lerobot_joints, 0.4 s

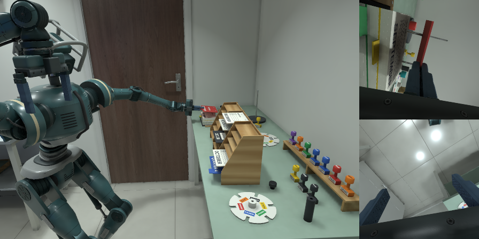R joints -8 136 37 88 -42 109 -154, 356 -323 447, 0 0 -100, 0 100 0, 110. L joints 24 80 -51 47 -126 -27 132, 485 785 107, 94 32 -11, 11 4 99, 2. Torso joints 323. Base. Camera 878 -765 594, -33 88 -33, 94 33 -4
{"right_j1.pos": -8.4, "right_j2.pos": 136.3, "right_j3.pos": 37.3, "right_j4.pos": 88.4, "right_j5.pos": -41.8, "right_j6.pos": 108.5, "right_j7.pos": -153.7, "right_grip.pos": 100, "left_j1.pos": 24.2, "left_j2.pos": 79.5, "left_j3.pos": -51.3, "left_j4.pos": 47.0, "left_j5.pos": -126.4, "left_j6.pos": -27.3, "left_j7.pos": 132.3, "left_grip.pos": 2, "t1.pos": 323.0, "forward.pos": 0.0, "left.pos": 0.0, "turn_left.pos": 0.0}

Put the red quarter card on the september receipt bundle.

{"right_j1.pos": -8.4, "right_j2.pos": 136.3, "right_j3.pos": 37.3, "right_j4.pos": 88.4, "right_j5.pos": -41.8, "right_j6.pos": 108.6, "right_j7.pos": -153.7, "right_grip.pos": 100, "left_j1.pos": 25.4, "left_j2.pos": 75.3, "left_j3.pos": -52.5, "left_j4.pos": 41.7, "left_j5.pos": -128.6, "left_j6.pos": -29.9, "left_j7.pos": 133.0, "left_grip.pos": 13, "t1.pos": 323.0, "forward.pos": -0.2, "left.pos": 0.1, "turn_left.pos": 0.0}
